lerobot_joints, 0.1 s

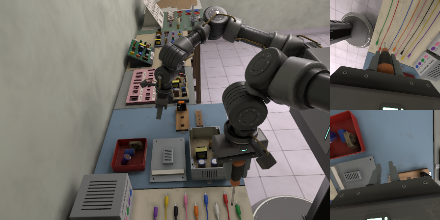R joints 112 23 -119 82 -64 10 -31, 656 -229 106, 25 1 -97, 2 -100 0, 22. L joints 147 30 -121 121 -66 42 97, 420 223 271, 0 0 -100, 98 18 0, 29. Torso joints 626. Camera 528 615 782, 9 -79 -61, -99 -4 -10
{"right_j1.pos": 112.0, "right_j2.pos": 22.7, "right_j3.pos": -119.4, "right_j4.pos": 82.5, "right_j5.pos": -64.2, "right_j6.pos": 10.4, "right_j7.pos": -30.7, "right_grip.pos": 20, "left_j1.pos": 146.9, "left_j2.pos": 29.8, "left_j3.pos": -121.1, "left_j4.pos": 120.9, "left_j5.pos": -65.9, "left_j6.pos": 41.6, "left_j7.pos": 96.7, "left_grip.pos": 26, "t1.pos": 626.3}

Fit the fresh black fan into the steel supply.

{"right_j1.pos": 113.5, "right_j2.pos": 24.1, "right_j3.pos": -122.6, "right_j4.pos": 78.5, "right_j5.pos": -69.4, "right_j6.pos": 22.6, "right_j7.pos": -37.7, "right_grip.pos": 20, "left_j1.pos": 147.1, "left_j2.pos": 29.7, "left_j3.pos": -121.0, "left_j4.pos": 120.8, "left_j5.pos": -66.0, "left_j6.pos": 41.8, "left_j7.pos": 96.7, "left_grip.pos": 0, "t1.pos": 625.7}
